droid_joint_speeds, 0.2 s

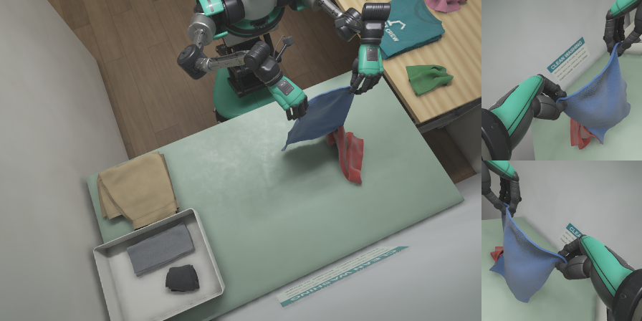R joints 121 32 -60 71 77 -76 20, 676 -113 379, 24 20 -95, 89 34 30, 0, tips 19 46 122, 24 59 127, 4 51 124, -12 49 122, -27 51 109. L joints 106 14 -28 71 47 -93 15, 676 84 378, 24 -20 -95, -90 32 -30, 0, tips 17 -47 121, 25 -56 126, 4 -53 125, -13 -48 121, -28 -50 109. Torso joints 136. Base. Camera 997 -421 1206, -27 9 -96, 38 92 -2

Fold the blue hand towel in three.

[0.00, -0.01, 0.00, -0.01, 0.00, 0.00, 0.00, 1.00, 0.000, 0.000, 0.000, 0.000, 0.000, 0.000, 0.000, 0.000, 0.000, 0.000, 0.000, 0.000, 0.000, 0.000, 0.000, 0.02, 0.00, 0.00, -0.04, 0.00, 0.00, -0.02, 1.00, 0.000, 0.000, 0.000, 0.000, 0.000, 0.000, 0.000, 0.000, 0.000, 0.000, 0.000, 0.000, 0.000, 0.000, 0.000, 0.000, 0.000, 0.000, 0.00]
